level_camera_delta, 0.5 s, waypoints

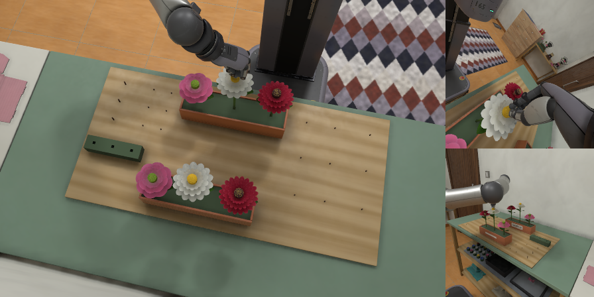R 16 811 466, 0 100 0, 100 0 -9, 0, tips 13 33 105, 20 42 106, 6 42 105, -9 34 55. Base. Camera 1859, -1 95 32, 100 1 0

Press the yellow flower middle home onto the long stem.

R500514501t500504499i499498499m500498499r500500498
